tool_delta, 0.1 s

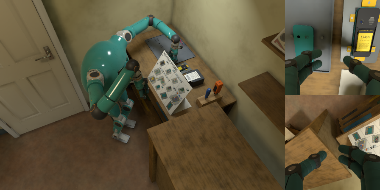R -16 1039 742, 25 97 -7, 13 4 99, 22, tips 0 -20 145, 12 19 146, -12 19 147. L 228 1379 1355, -1 100 0, 42 1 -91, 41, tips 0 30 146, 12 -28 147, -12 -28 146. Base. Camera 2275, -2 82 58, 100 3 0

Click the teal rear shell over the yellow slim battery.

R500500500500500500501t500500500i500499500m500500500 L501449504500500504501t500500500i500500500m500500500 B500500500
